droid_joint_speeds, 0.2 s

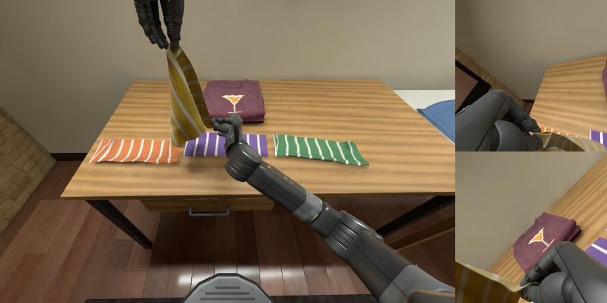R joints 40 14 -54 104 -17 -61 139, 575 43 981, 61 75 -24, 76 -65 -8, 0, tips 14 41 125, 21 50 126, 4 49 126, -12 47 122, -28 49 109. L joints 137 12 -117 73 91 -93 92, 569 128 1226, 9 8 -99, -73 -68 -12, 0, tips 15 -37 126, 21 -52 126, 1 -50 127, -12 -47 122, -28 -49 109. Torso joints 284. Base. Head 0 46. Camera 96 0 1377, 66 0 -75, 0 -100 0

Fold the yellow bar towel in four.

[0.13, 0.21, 0.01, 0.17, 0.45, -0.07, -0.32, 1.00, 0.000, 0.000, 0.000, 0.000, 0.000, 0.000, 0.000, 0.000, 0.000, 0.000, 0.000, 0.000, 0.000, 0.000, 0.000, 0.03, 0.32, 0.15, 0.39, -0.12, 0.33, -0.35, 1.00, 0.000, 0.000, 0.000, 0.000, 0.000, 0.000, 0.000, 0.000, 0.000, 0.000, 0.000, 0.000, 0.000, 0.000, 0.000, 0.000, 0.000, 0.000, 0.00, 0.00, 0.00]
